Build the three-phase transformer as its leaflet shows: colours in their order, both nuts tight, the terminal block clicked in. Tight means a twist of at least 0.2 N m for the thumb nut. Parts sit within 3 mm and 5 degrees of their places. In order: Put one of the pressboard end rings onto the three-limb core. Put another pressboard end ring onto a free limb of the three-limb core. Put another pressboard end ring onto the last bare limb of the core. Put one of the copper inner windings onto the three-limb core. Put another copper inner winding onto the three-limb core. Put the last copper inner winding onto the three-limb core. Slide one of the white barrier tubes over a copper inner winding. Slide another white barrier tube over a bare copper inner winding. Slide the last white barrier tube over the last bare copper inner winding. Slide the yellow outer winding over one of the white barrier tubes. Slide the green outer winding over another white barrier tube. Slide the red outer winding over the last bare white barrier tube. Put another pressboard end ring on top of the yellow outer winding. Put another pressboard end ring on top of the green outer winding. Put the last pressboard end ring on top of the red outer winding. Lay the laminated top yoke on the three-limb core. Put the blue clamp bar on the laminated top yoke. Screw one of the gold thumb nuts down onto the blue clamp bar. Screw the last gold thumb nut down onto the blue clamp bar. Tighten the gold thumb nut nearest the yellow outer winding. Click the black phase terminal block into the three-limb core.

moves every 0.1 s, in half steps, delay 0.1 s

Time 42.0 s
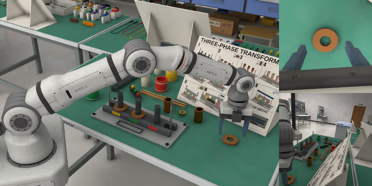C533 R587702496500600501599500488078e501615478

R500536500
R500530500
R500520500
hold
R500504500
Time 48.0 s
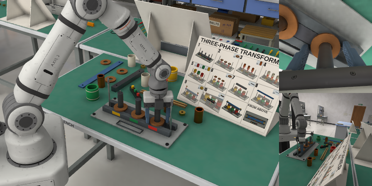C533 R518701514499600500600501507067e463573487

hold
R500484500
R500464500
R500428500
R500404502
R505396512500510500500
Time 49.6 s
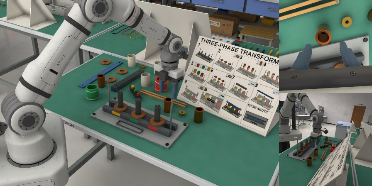C533 R530691544500600500569500428056e467581500

R502504504
R500502500500500500500
hold
R500500500
R500504500
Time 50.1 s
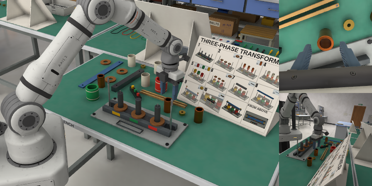C533 R530691545500600500568500427056e467581500

R500512500
R500526500
R500540500
R498542498
R500532500
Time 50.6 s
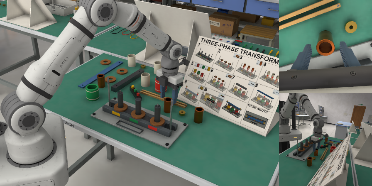C533 R530699545500600500568500427056e469584502

R500518500
R500506500
hold
hold
R500500500500500500471
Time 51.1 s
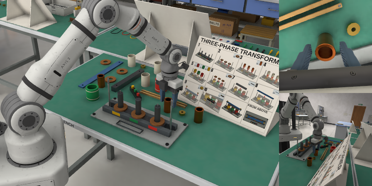C533 R530701545500600500568500427056e470585503

hold
hold
hold
hold
hold
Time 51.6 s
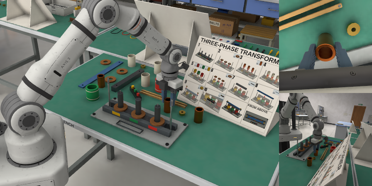C533 R530701545500600500568500427037e470585503

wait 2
R496482500
R490464499500502500500
R470434496500508500500
R444416492500514500500
R417408489500518500500
R399414488500522500500
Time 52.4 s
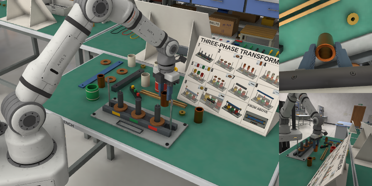C533 R520685543500600500562500421037e459574497

R387424487500526500500
R381432484500528502500
R379440484500528502500
R383450485500526502500
R399476488500522502500
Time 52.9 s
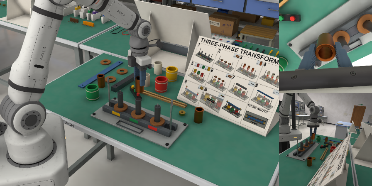C533 R491669540500600500542500409037e435560485

R421500490500518502500
R454520494
R478524498500506500500
R494518500500502500500
hold
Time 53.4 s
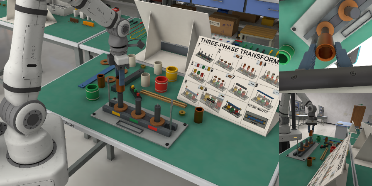C533 R480672538500600500534500406037e430558483

hold
R500498500
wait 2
R500502500
R498504500
R498508500
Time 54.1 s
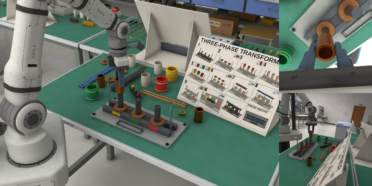C533 R480673538500600500534500406037e430558483

R500510500
R500508498
hold
hold
R500498500
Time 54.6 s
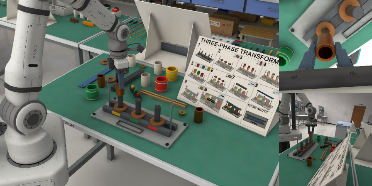C533 R480675538500600500534500406037e431558484

hold
R500500500
R500508500
R500520500
R500538500
R500550500
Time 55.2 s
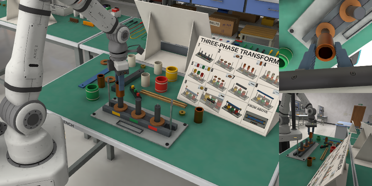C533 R480679538500600500534500406037e433559486

R500556500
R500552500
R498538500
R500524500500500500514
R498512500500500500508
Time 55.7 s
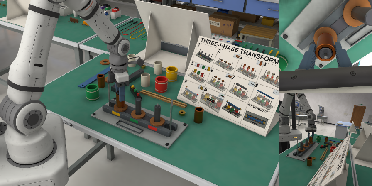C533 R480690538500600500534500406037e438563492

R500504500
hold
hold
hold
R500484500
R500466500
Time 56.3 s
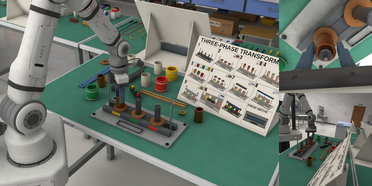C533 R480690538500600500534500406045e438562492

R502440500
R508424499
R529426494500496500500
R555444490500490500511
R589474487500486500500
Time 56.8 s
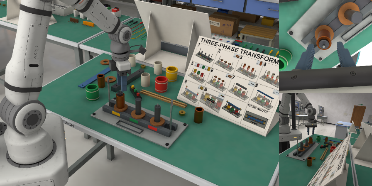C533 R487673537500600501538501408045e434559485

R614496485500482500500
R624516482498480500500
R626526482498480500500
R626534482500480500500
R626534482500480498500
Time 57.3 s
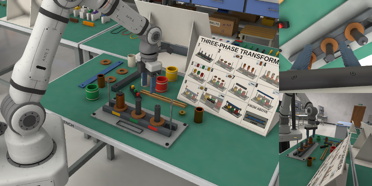C533 R515677533499600500552501415056e452567489

R626534482500480498500
R626532482500480498500
R626534482500480498500
R622534482500482498500
R608532485500484498500
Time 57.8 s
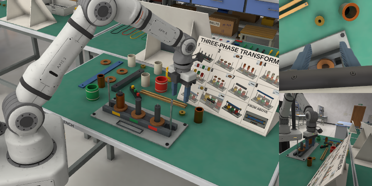C533 R549686528499600500567501426056e474583492

R589530489500486498500
R561526493500490498500
R534520497500494498500
R514510499
R504504500
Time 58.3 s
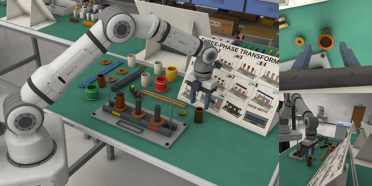C533 R561691527500600501572501430056e484594493

hold
R500500500
hold
R500504500
R498514500
R498526500
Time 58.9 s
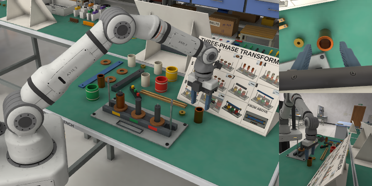C533 R561692527500600501571500430056e484594493

R498538500
R500540500
R500532500
R500518500
hold
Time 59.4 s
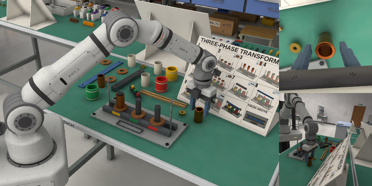C533 R561700527500600500571500430056e486597494

hold
R500500500500500500471
hold
hold
hold
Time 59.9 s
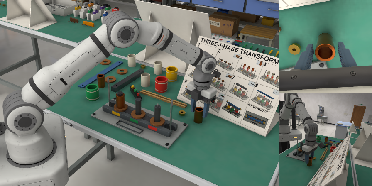C533 R561701527500600501571500430037e486598494

hold
hold
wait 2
R496484500
R492468499
R472442500500496500500
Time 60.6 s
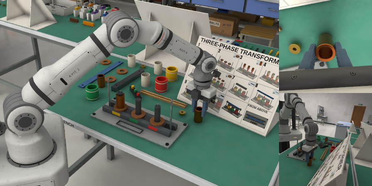C533 R560697527500600501572500430037e485596493

R448426500500494500500
R420420502500492500500
R398426500500492500500
R386438499500490502500
R382446499500488502500
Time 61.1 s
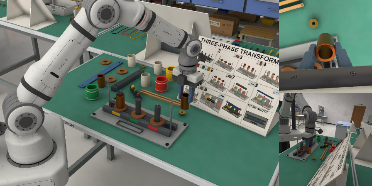C533 R540681527500600501576500435037e467577490

R380452498500488502500
R380454498500488500500
R380454498500490500500
R384460499500490502500
R400478498500490502500
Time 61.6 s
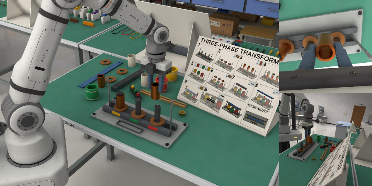C533 R510670526501600501582500443037e444562483

R422498500500492502500
R454514500
R478520500
R492514499
R498506500
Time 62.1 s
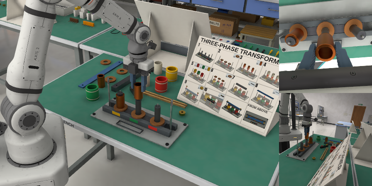C533 R499672526500600501584501445037e438559481

hold
hold
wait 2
R500500500
R500504500
R500508498
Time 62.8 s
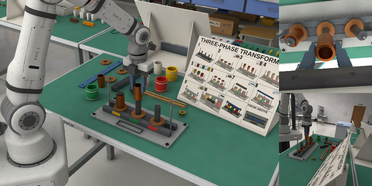C533 R499673526500600501584501445037e438560482

R500510498
R500508500
hold
R500500500
hold
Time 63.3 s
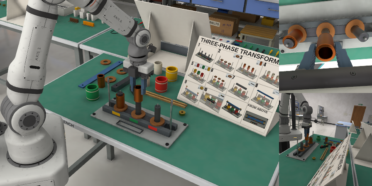C533 R499675526500600501584501446037e439560482

hold
R500508500
R498520500
R498538500
R500550500
R500556500
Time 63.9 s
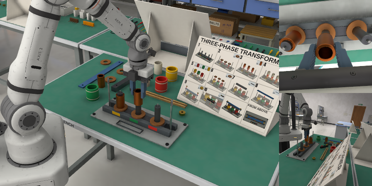C533 R499682526500600501584501445037e443562485

R500552500
R498538500
R500526500500500500514
R500512500500500500508
hold
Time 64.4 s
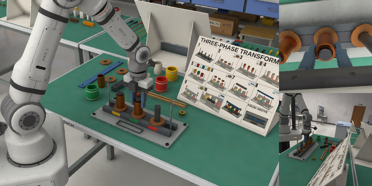C533 R499691526500600501584501445043e448565488

hold
hold
hold
R500484500
R500466500
R498442502
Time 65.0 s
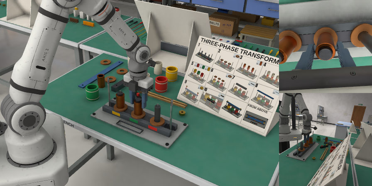C533 R499687526500600501584501445045e446564487

R493430509500498500511
R480434530500494500500
R463454555500490500500
R447482582500484500500
R436504599500482500500
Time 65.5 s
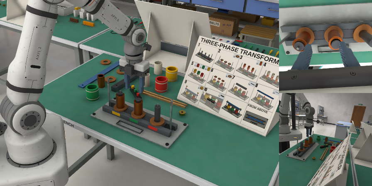C533 R492675536500600501587500451056e437560486

R429518607500480500500
R429524607500480500500
R429526607500480502500
R429528609500480502500
R429530609502480500500
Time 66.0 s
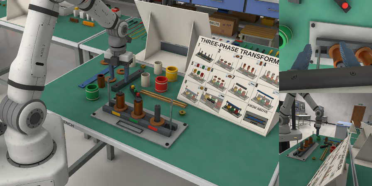C533 R474680563500600499594500467056e435565501

R429530609502480500500
R429528607502480500500
R433528605502482502500
R440528594502484502500
R450526576500486500500
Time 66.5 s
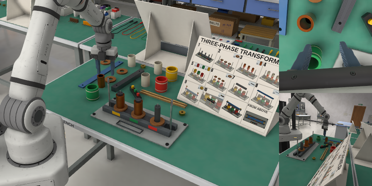C533 R456688591499600500599500484056e431574518

R466522551500490500500
R480518530502494500500
R493510513
R498504504
hold
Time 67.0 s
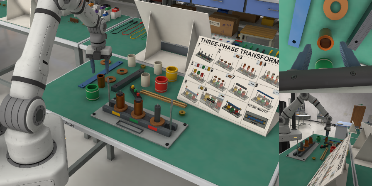C533 R452691597500600500599500488056e430578524

hold
R500500500
R500504500
R500514500
R500526500
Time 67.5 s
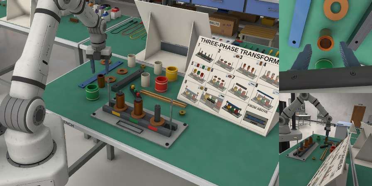C533 R452693596500600500599500488056e430579525

R500540500
R500542500
R500532498
R500518500
hold
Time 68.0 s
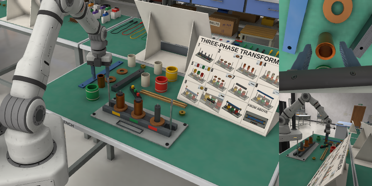C533 R452701596500600500599500488056e431582528

hold
hold
R500498500500500500471
hold
hold
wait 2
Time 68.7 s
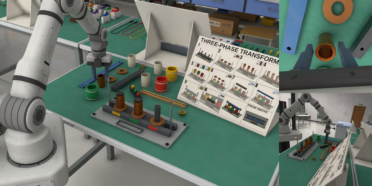C533 R452701597500600500599500488037e431582528

hold
hold
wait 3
R502486498
R505468492
R518440475500498500500
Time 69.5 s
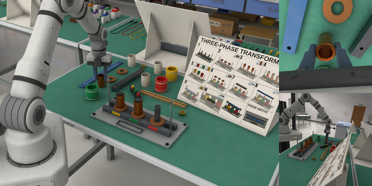C533 R453698596500600500599500488037e431581527

R534422457
R553420434500496500500
R567432415500494500500
R576448404500494500500
R578458400500494500500
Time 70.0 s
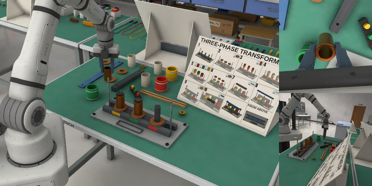C533 R468680577499600501600501492037e434569510

R580466398498492500500
R580468398498492500500
R580470398498492498500
R580470398498494498500
R581470396498494500500
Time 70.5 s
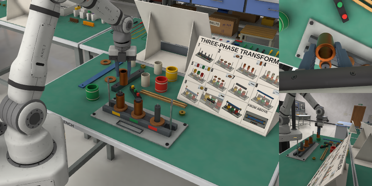C533 R486673554500600501600500498037e437563494

R583470396500494500500
R583470396500492500500
R581472396498492498500
R580476398498492498500
R578486402498494500500
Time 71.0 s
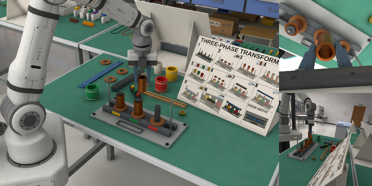C533 R506666528500600501600500504037e441561482

R567506417500494500500
R553526436
R531534462
R513530483
R502518496
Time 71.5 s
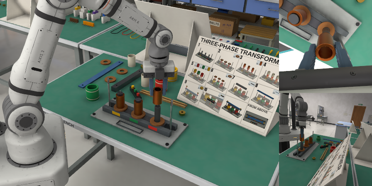C533 R518672514500600501600500507037e448562479

hold
hold
hold
R500500500
R500502500
R500504500
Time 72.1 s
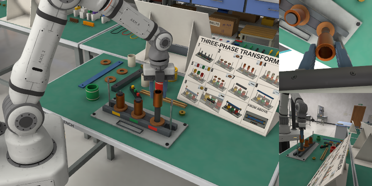C533 R518673514500600501600500507037e448563479

R500508500
R500510500
R500508498
hold
hold
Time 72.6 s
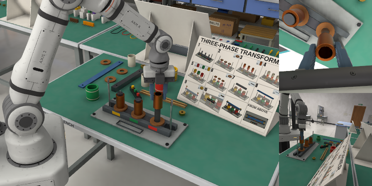C533 R518675514500600501600500507037e449563480

hold
R500508500498498500500
R500520500
R500538500
R500550500
R498556500
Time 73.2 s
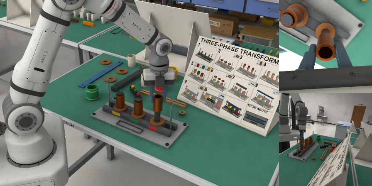C533 R518682514500600500600500508037e453565482

R500554500
R500540500
R500526498500500500515
R498510500502500500508
hold
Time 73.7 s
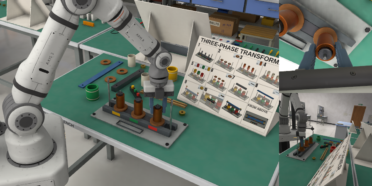C533 R518691514500600500600500508041e457568484

hold
hold
hold
R500484500
R500468500
R500446506500502498500
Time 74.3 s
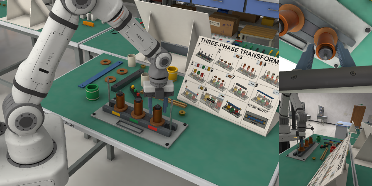C533 R518688514500600501600500508045e456567483

R499436516500506500516
R494444546500512500500
R490466577500520500500
R485492607498528500500
R484510623500532502500
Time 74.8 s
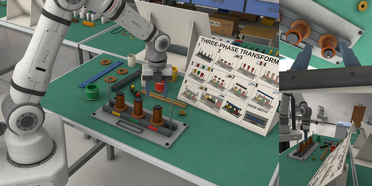C533 R515677531500600500600500491061e451566487

R484518629500534500500
R484522629500534500500
R482522629502534500500
R484522629502534500500
R484522629502534500500
